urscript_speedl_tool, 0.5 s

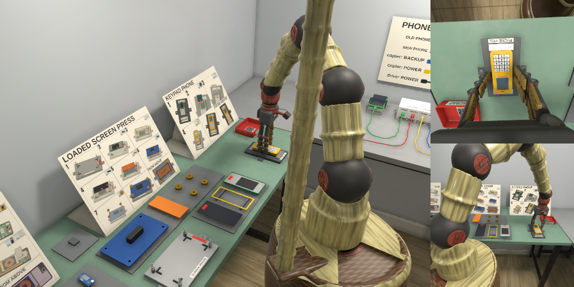R 221 853 1358, 0 100 0, -50 0 -86, 62. Base. Camera 1749, 0 53 85, 100 0 0

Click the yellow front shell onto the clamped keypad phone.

speedl(in_tool([-0.001, 0.000, -0.029, 0.00, 0.00, 0.00]), a=5)
rq_move(55)
set_base([0.000, 0.000, 0.000])
